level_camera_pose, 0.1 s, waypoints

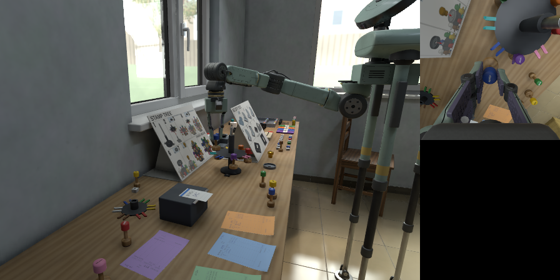R 25 243 1018, 1 100 0, 99 -1 12, 23. Base. Camera 436, 0 25 97, 100 0 0
R506561505501600500599499512023 B500500500

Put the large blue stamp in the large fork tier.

R504561504500600500599500511000
